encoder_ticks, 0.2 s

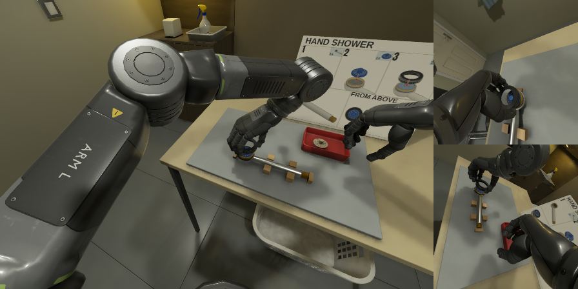R joints 93 62 -58 110 94 -78 2, 494 -231 138, 0 0 -100, 70 71 0, 30, tips 15 24 124, 20 69 125, 4 69 125, -13 69 121, -28 71 110. L joints 120 -6 -114 61 112 -115 167, 521 26 77, 0 0 -100, 32 -95 0, 52, tips 15 -13 124, 22 -81 125, 4 -79 125, -12 -73 122, -27 -75 109. Torso joints 169. Base. Camera 172 19 430, 67 20 -71, 23 -97 -5
3103,2753,1389,3297,3115,1161,2073,30,15,24,124,20,69,125,4,69,125,-13,69,121,-28,71,110,3419,1982,754,2738,3327,739,3945,52,15,-13,124,22,-81,125,4,-79,125,-12,-73,122,-27,-75,109,169,0,0,2048

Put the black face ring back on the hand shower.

3103,2750,1388,3298,3112,1161,2076,30,15,24,124,20,70,126,4,69,125,-13,69,121,-28,71,110,3419,1986,753,2741,3326,739,3945,38,17,-37,120,20,-65,123,4,-71,124,-12,-73,122,-27,-75,109,169,0,0,2048
